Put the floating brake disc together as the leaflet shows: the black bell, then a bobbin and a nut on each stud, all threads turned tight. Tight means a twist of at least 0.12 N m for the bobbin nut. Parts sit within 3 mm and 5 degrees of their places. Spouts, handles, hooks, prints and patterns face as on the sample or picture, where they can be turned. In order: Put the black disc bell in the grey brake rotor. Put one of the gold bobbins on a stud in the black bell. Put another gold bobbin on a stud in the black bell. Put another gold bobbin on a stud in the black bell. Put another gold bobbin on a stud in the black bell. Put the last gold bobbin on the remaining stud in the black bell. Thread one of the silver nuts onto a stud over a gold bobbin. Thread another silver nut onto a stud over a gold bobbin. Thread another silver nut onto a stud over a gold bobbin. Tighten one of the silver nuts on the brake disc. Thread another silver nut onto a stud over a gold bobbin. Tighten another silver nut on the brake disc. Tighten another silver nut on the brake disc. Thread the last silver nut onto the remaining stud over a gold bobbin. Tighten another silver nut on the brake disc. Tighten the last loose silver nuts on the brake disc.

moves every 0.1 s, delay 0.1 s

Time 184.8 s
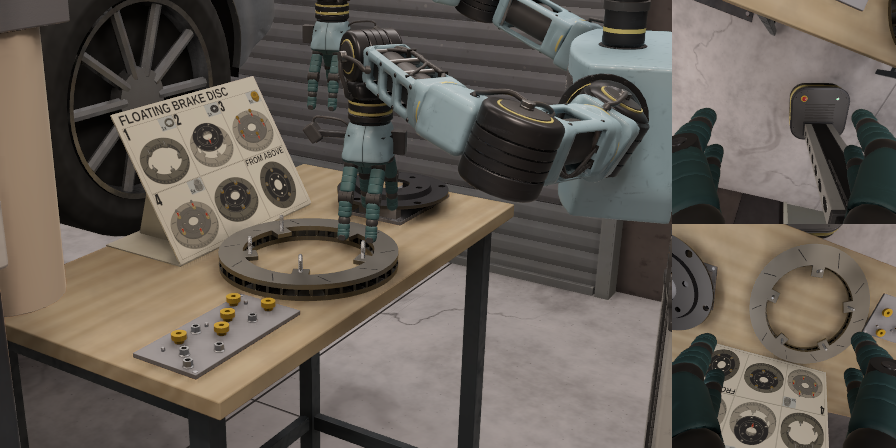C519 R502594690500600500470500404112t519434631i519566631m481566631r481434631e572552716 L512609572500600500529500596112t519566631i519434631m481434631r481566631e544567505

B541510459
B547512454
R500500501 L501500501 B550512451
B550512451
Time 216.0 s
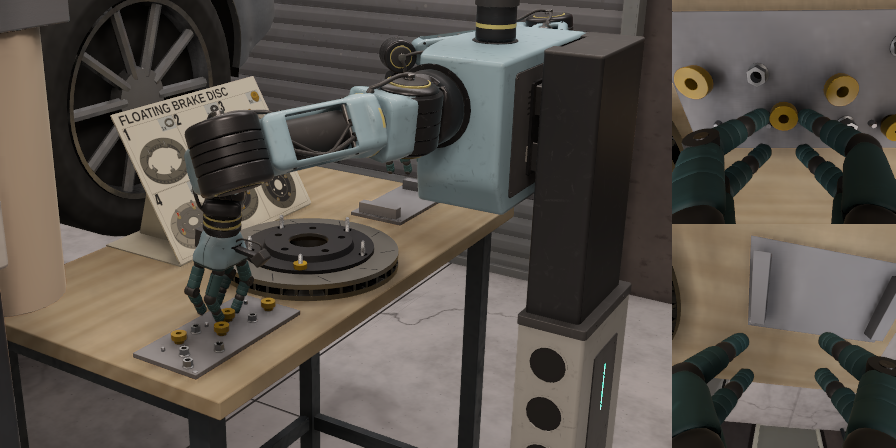C519 R541641738510599496541500591059t519463631i519538631m481537631r481463631e612577743 L457663612492599506443500418021t519518631i519481631m481483631r481517631e472579538

L503486502500503500500t500489496i500516494m500513495r500487494
L511473509500511500500t500485494i500523490m500513494r500487494
L521463518500522500500t500487495i500521491m500510495r500490495
L536459532500538500500t500488496i500519493m500507497r500493497
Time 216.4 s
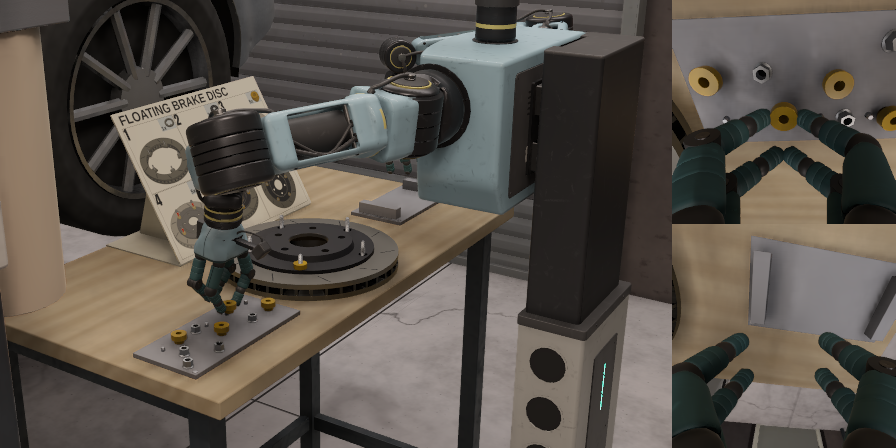C519 R541641738510599496541500591059t519463631i519538631m481537631r481463631e612577743 L459656614492599507436500423018t519516630i519483630m481494627r481506627e472577538

L548463543500551500500t500491498i500515495m500503499r500497499
L557475549500561500500t500492498i500513496m500501500r500499500e474483547
L562486551500565500500t500494499i500511497m500499501r500501501
L564494550500567500500t500495498i500508497m500497501r500503501
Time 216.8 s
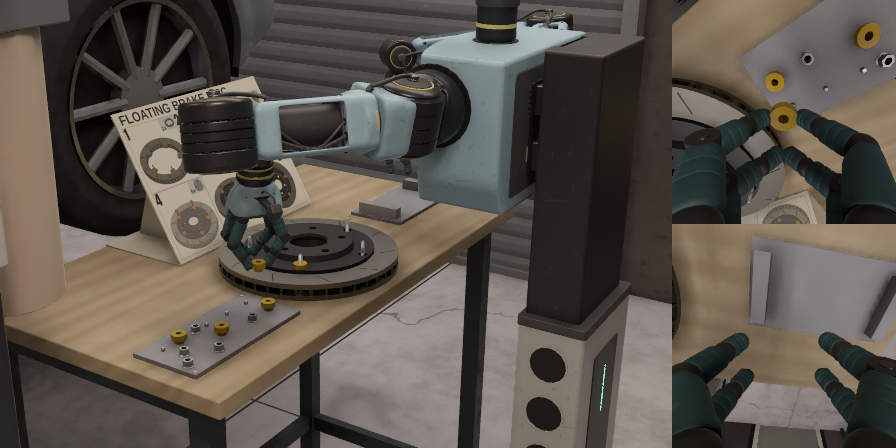C519 R541641738510599496541500591059t519463631i519538631m481537631r481463631e612577743 L476645629497599510403500475018t519517631i519482631m481493628r481506627e464572553

L564498548500567500500t500497499i500506498m500495502r500505502
L564500545500567499500i500505499m500495502r500505502e489496578
L563500544500567499500t500498500i500504499m500495502r500505502e497497580
L562500542501566499500i500503499m500496501r500504501e505500578
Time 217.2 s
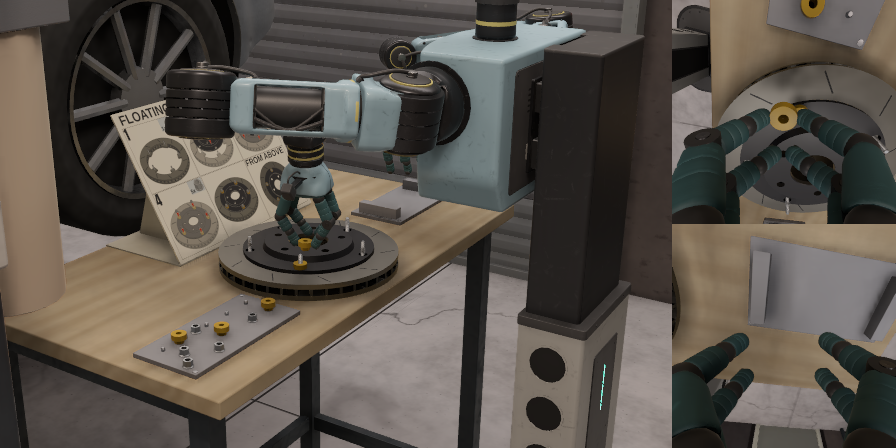C519 R541641738510599496541500591059t519463631i519538631m481537631r481463631e612577743 L499644646505600508416500554020t519517631i519481631m481489629r481511629e460570581

L559500540501564499500t500499500m500496501r500504501e511503573
L551500533501556499500i500503499e515505562
L539500526501544499500e515505547
L525501515501528499500
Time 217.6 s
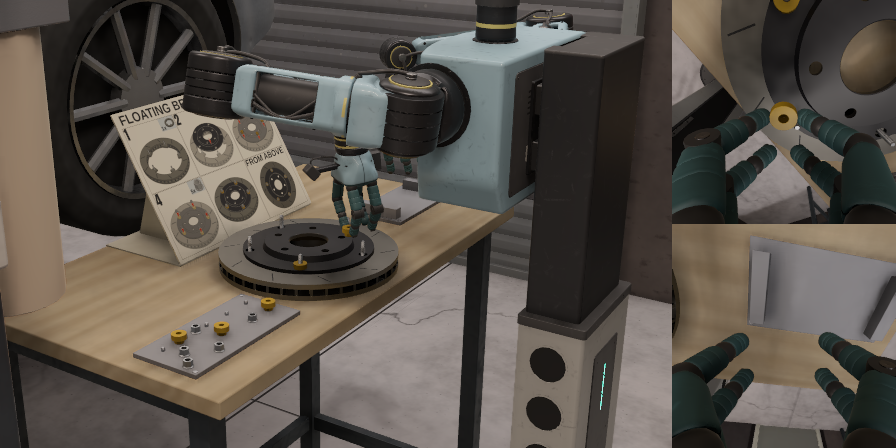C519 R542641738510599496541500591059t519463631i519538631m481537631r481463631e612577743 L519644659509600502475501597021t519518631i519481631m481485630r481515630e465571604

L513502507501514499500t500498499i500504499r500499500
Lt500497499m500501499
Lt500496499i500506498m500502499r500498499
Lt500495499i500507498m500504499r500497499
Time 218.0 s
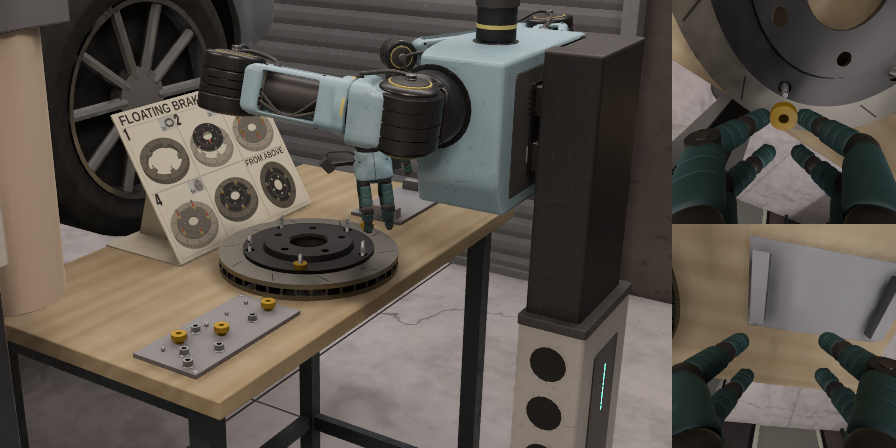C519 R541641738510599496541500591059t519463631i519538631m481537631r481463631e612578743 L523645662510599500493500600020t519518631i519481631m481485630r481514630e466572608

Li500508498m500504499r500496499
Lr500497499
Lt500497499i500506498m500500499r500499500
Li500505498m500498500r500502500
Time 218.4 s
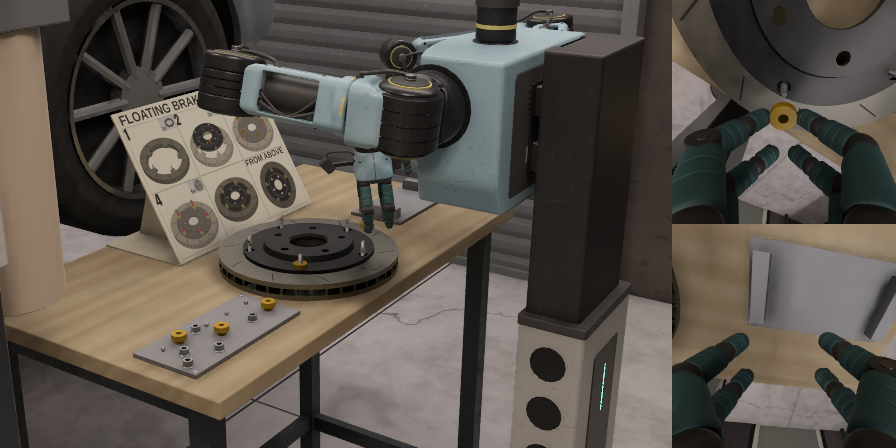C519 R541641738510599496541500591059t519463631i519538631m481537631r481463631e612578743 L523645662510599501493500600020t519517631i519482631m481488629r481511629e466572608

L500500498500501500500t500498499i500504499m500497501r500503501
Li500503499m500497501r500503501
L500500498
Li500505498m500500501r500501500
Lt500496499i500507498m500502499r500497499
